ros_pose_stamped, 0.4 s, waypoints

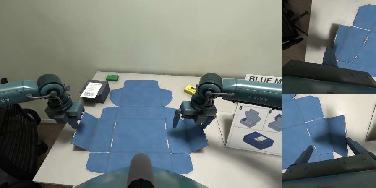R 403 -198 76, 0 3 -100, -2 -100 -3, 110. L 403 272 73, 0 1 -100, -2 -100 -1, 0. Base. Head 0 44. Camera 110 0 534, 72 0 -69, 0 -100 0
right_pose: {position: {x: 0.4025, y: -0.1983, z: 0.0763}, orientation: {x: -1.000, y: 0.008, z: 0.000, w: 0.014}}
right_gripper: {position: 0.1100}
left_pose: {position: {x: 0.4029, y: 0.2715, z: 0.0730}, orientation: {x: -1.000, y: 0.009, z: 0.000, w: 0.005}}
left_gripper: {position: 0.0000}
base: {forward: 0.0000, left: 0.0000, turn_left: 0.000}
head: {pan: 0.001, tilt: 0.769}

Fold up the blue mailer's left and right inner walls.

right_pose: {position: {x: 0.4032, y: -0.1452, z: 0.0842}, orientation: {x: -1.000, y: 0.008, z: 0.000, w: 0.027}}
left_pose: {position: {x: 0.4026, y: 0.2187, z: 0.0815}, orientation: {x: -1.000, y: 0.011, z: 0.000, w: -0.020}}
base: {forward: 0.0000, left: -0.0001, turn_left: 0.000}
